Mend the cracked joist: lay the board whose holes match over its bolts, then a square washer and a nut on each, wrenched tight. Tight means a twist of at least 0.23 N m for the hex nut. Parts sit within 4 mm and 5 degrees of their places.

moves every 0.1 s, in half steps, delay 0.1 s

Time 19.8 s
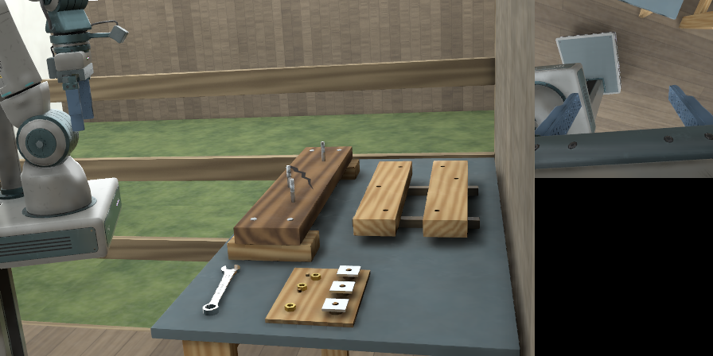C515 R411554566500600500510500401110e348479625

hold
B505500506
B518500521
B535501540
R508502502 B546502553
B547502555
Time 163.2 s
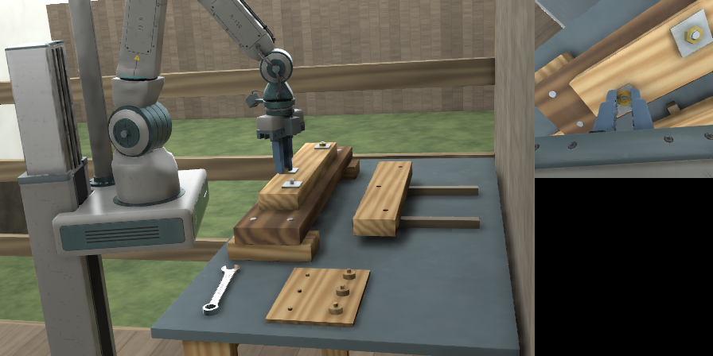C515 R501601632500600500566500575016e441478635

R504502495
R509504492
R509504492
R509504492
R509502492
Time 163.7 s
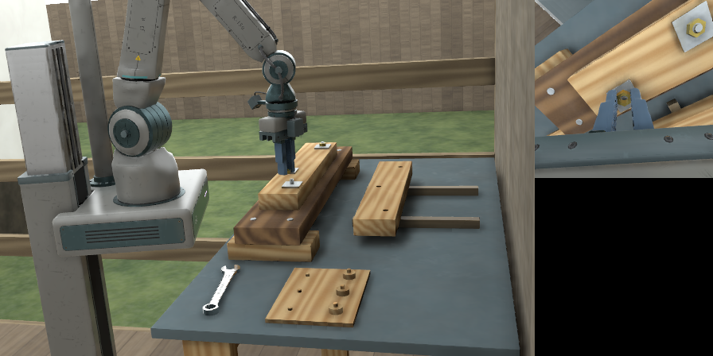C515 R502602630500600500566500575016e443478634

R509504492
R509504492
R508504494
R505506495
R502508499
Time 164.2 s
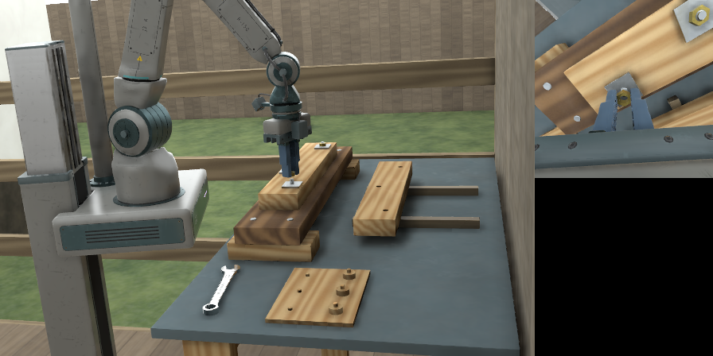C515 R505603628500600500566500575016e446479633

R500510500
R500512500
R500512500
R500512500
R500512500
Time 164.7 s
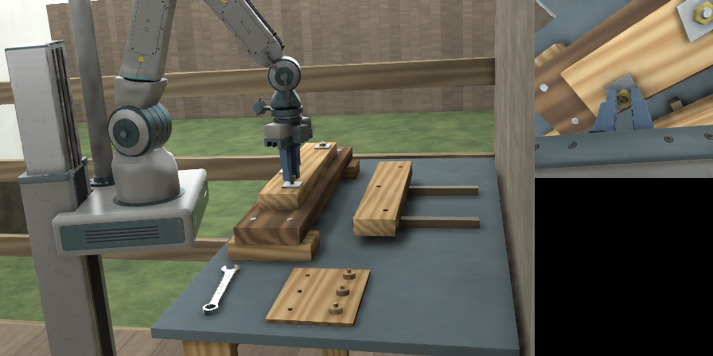C515 R505605628500600500566500575016e448480632

R500500500
hold
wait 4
R501500498500508500506
R501500498500546500500
R502500499500588500500
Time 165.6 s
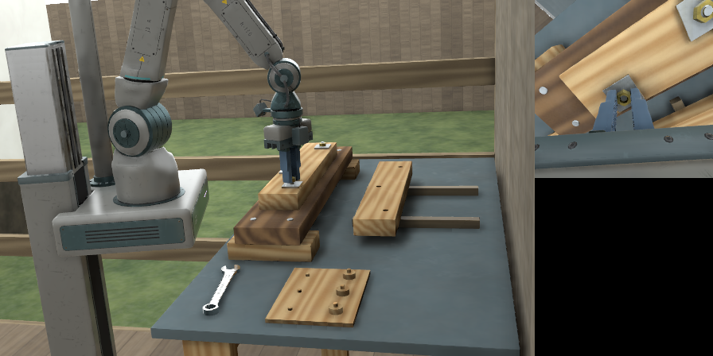C515 R505606628500600500570500571016e449480632

R502500499500610500500
R502500499500614500500
R502500499500614500500
R502500499500614500500
R501500498500616500500
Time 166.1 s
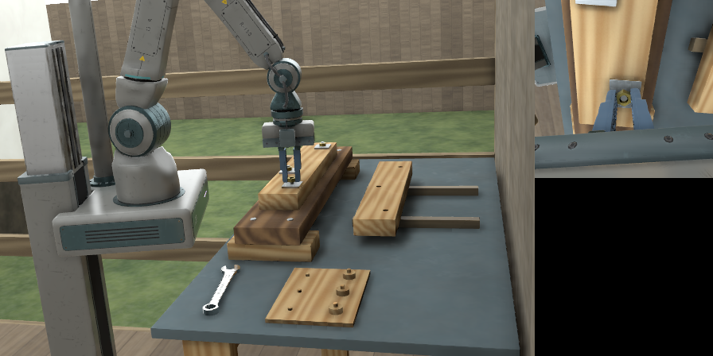C515 R505606629500600500598500480016e449480634

R501500498500616500500
R501500498499614502500
R501500498499614502500
R501500498499614502500
R501500498499614502500
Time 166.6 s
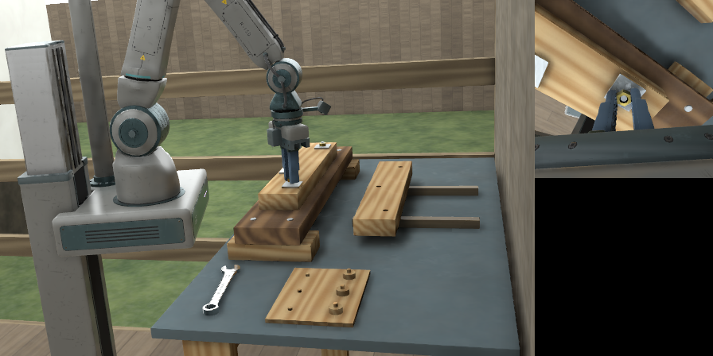C515 R505606628500600501531500405016e449480637

R501500498498614501500
R501500498498614499500
R501500498500614500500
R501500498500614500500
R501500498499614502500
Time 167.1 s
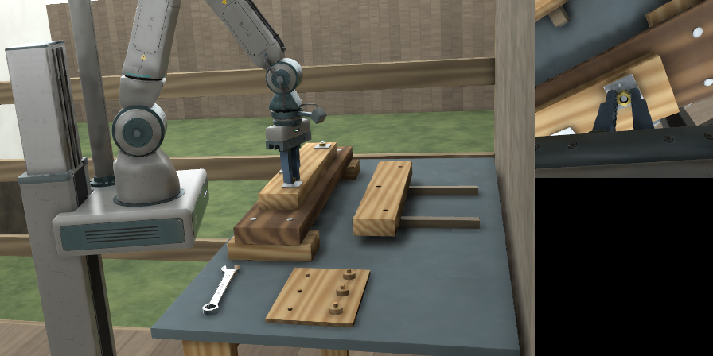C515 R505606628500600501433500426016e450480640

R501500498499614502500
R502500499498614499500
R502500499498606499500
R502500499498568499500
R502500499500526500500
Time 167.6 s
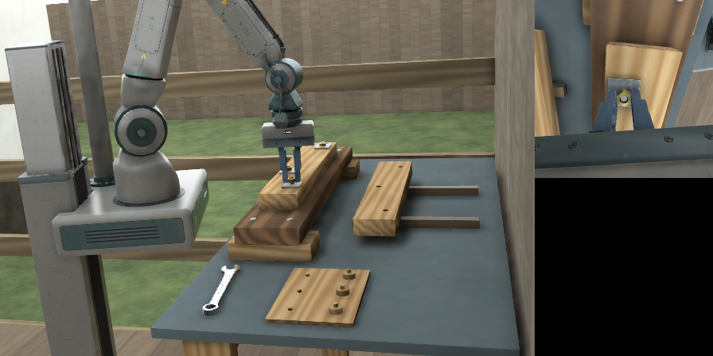C515 R505606628500600500401500515016e450480643

R502500499500504500500
hold
R500500500500500500500
hold
hold
hold
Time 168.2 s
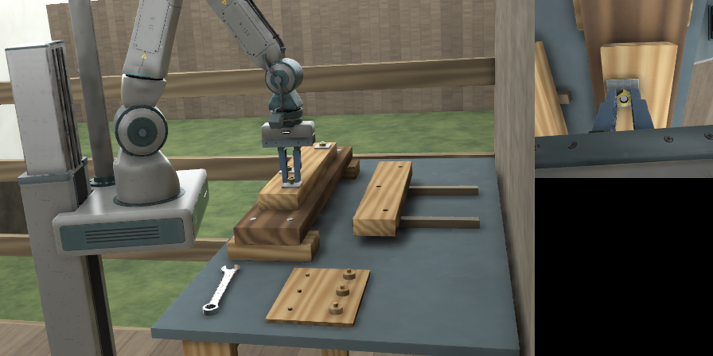C515 R505606628500600501402500521016e450480643

R500500500500500500513
hold
R500500500500496500500
R500500500500460500500
R500500500500418500500
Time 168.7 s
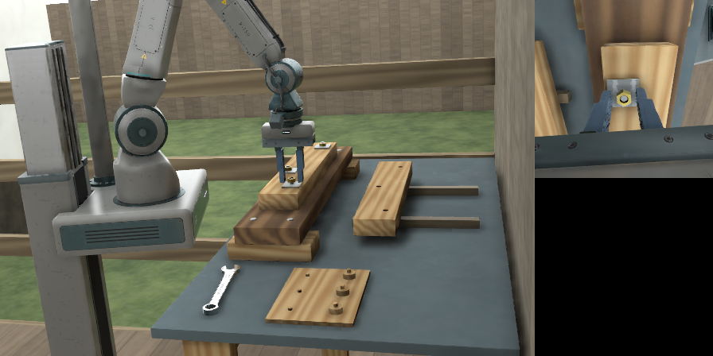C515 R505606628500600500401500517029e450480643

R501500498500392500500
R501500498500386500500
R500500500501386498500
R500500500501386498500
R500500500500386500500
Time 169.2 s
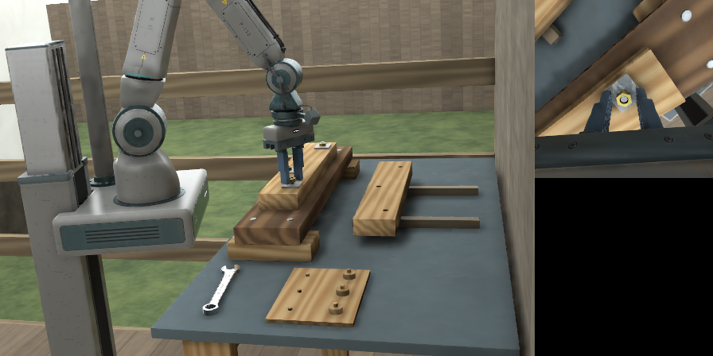C515 R505606628500600500432500427029e450480640

R500500500500386500500
R500500500500386500500
R500500500500386500500
R500500500500386500500
R500500500502386501500
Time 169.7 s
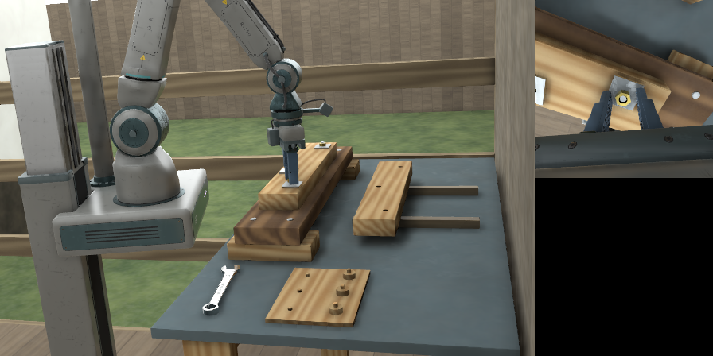C515 R505606628500600500529500404029e450480637

R500500500500386500500
R500500500500386500500
R500500500500386500500
R501500498500386500500
R500500500502386499500
